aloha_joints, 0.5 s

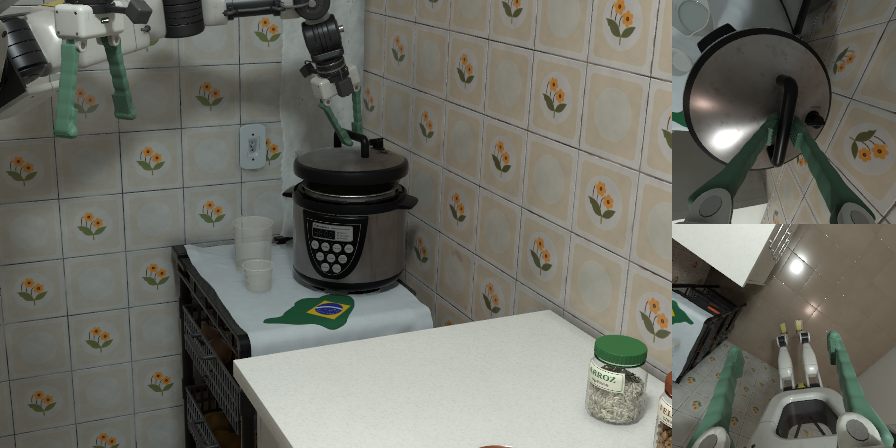R joints 165 -3 -110 92 -63 54 -172, 433 26 424, 0 0 -100, 0 -100 0, 124. L joints 140 73 -120 49 -77 -4 28, 477 893 229, 18 30 -94, 56 75 35, 11. Torso joints 523. Camera 1257 -1076 706, -36 88 -31, 92 39 2
[2.446, 1.274, -2.101, 0.861, -1.349, -0.069, 0.489, 0.09, 2.886, -0.047, -1.926, 1.607, -1.104, 0.940, -3.006, 1.00, 0.523]

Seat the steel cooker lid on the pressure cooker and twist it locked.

[2.370, 1.289, -2.095, 0.910, -1.296, -0.082, 0.531, 0.00, 2.885, -0.042, -1.925, 1.612, -1.103, 0.937, -3.004, 1.00, 0.524]
